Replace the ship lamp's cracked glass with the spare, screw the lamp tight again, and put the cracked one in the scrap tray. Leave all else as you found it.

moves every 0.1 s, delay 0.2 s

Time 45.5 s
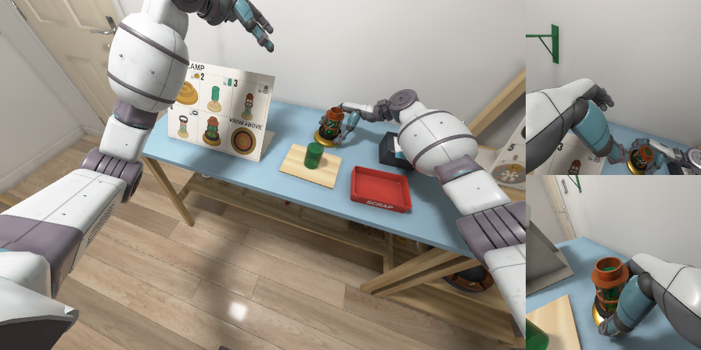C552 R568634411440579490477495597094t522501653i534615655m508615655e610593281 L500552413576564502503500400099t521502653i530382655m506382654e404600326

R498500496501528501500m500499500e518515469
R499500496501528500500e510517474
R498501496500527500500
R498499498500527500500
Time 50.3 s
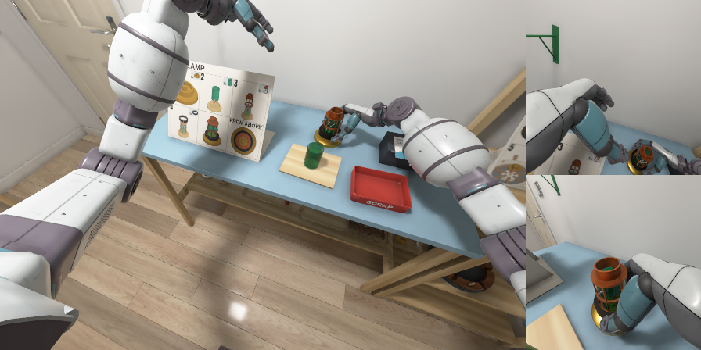C552 R569633411439579497487494599081t522509653i534610655m509610654e619595272 L500552413576565502503500400099t521502653i530382655m506382654e404600326

R496502503500476500500
R496502503500480500500i498489500m500487499
R496502501500487500500
hold
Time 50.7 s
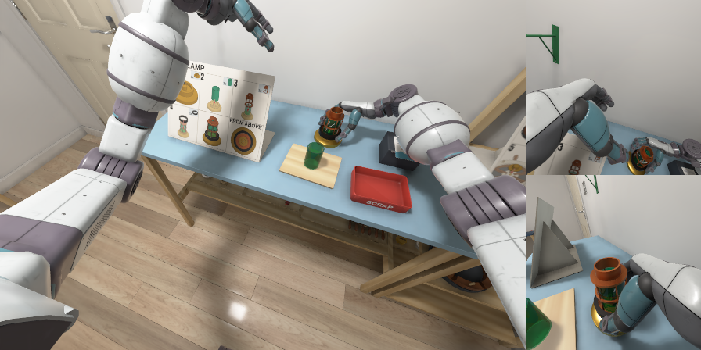C552 R568633411443579476453493588081t522508653i534609655m509610654e603586290 L500552413576565502503500400099t521502653i530382655m506382654e404600325

hold
hold
R498502499t500514500i500494500m500493500
R498501499t500501500i500499500m500499500
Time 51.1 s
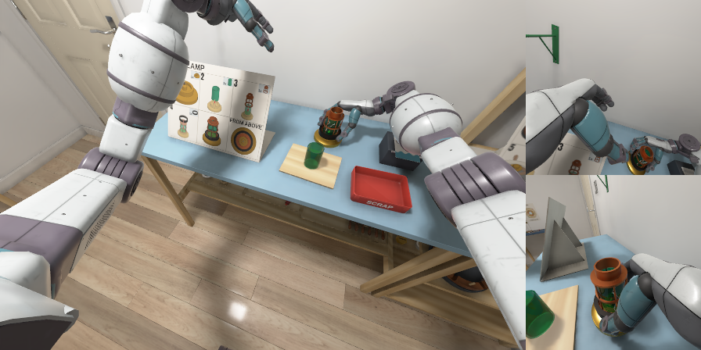C552 R568633411445579471446493584081t522508653i533609655m508609654e594580298 L500552413576564502503500400099t521502653i530382655m506382654e404600325

R498500499499501500500t500499500i500501500m500501500
R498500499499502500500
R499500499500508500500t501500500i500501500m500501500
R499501498500515500500t501500500i500501500e538526465
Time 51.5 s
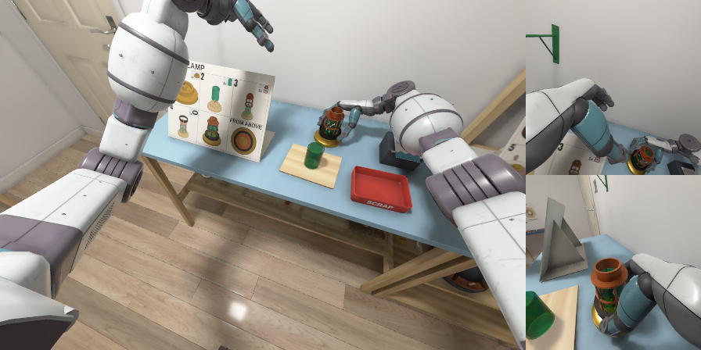C552 R568633411445579471447494584084t521506653i533610654m508611654e595580298 L500552413576564502503500400099t521502653i530382655m506382654e404600325

R501501496500523500500t501497500i500505500m500504500
R501500495500527500500t501493500i500506500m501506500
R500500495500529501500i500504500
R499499496501529501500t500498500i500501500m501501500
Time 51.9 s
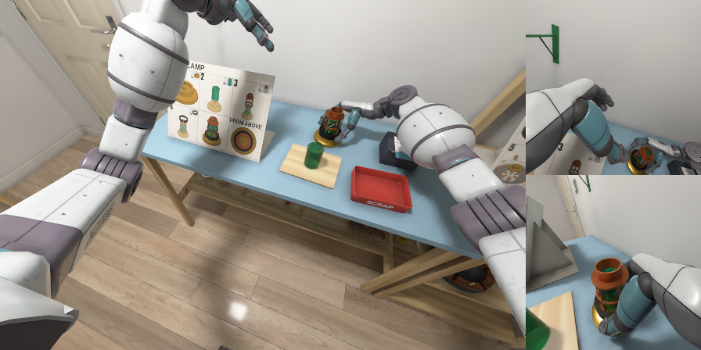C552 R568633411441579484467495594090t522503653i533614655m508613654e607588286 L500552413577564502503500400099t521502653i530382655m506382654e404600325

R498501496501529501500e528511464
R498501496501528500500e516516469
R498501496500527500500e504525474
R499499497500527500500e496528479
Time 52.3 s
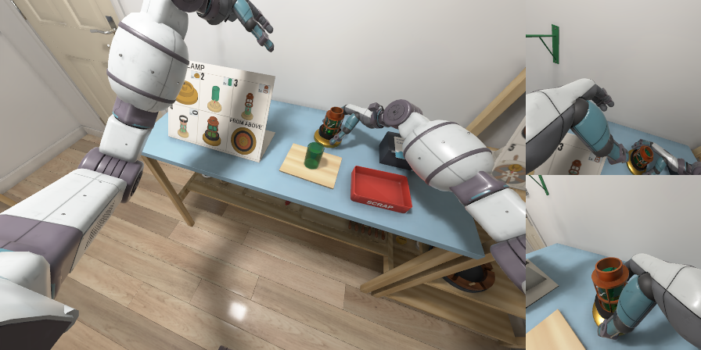C552 R568633411439579509507494600097t522499653i533616655m509616654e622594269 L500552413577564502503500400099t521502653i530382655m506382654e404600326

R499500497500527500500
R498500498501527500500
R497501498500530499500
R497502498500535499500
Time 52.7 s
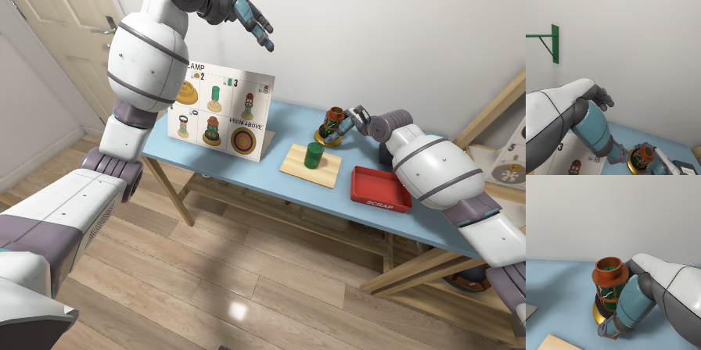C552 R568633410446579530543494590096t522499653i533616655m509616654e622604260 L500552413577564502503500400099t521502653i530382655m506382654e404600325

R497500499500539499500e458532509
R496501499500544499500
R496500500499548499500e437521531
R493503500499551499500e432511541
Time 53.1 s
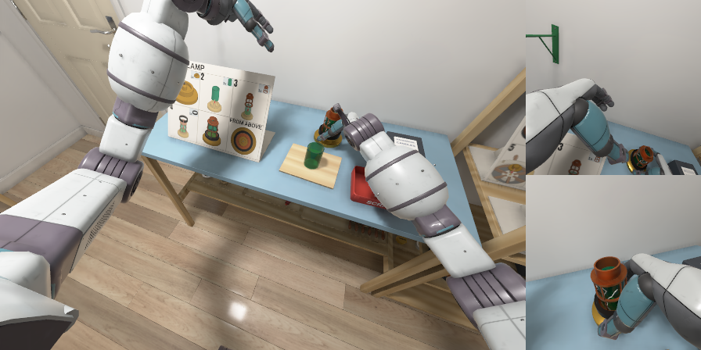C552 R567633410466578552580494560096t522499653i533616655m509616654e610617259 L500552413576564502503500400099t521502653i530382655m506382654e404600326

R494501502499551498500e433495548
R494501502498548498500e432487550
R495500502498543499500e435480546
R495501501498534499500e447481537
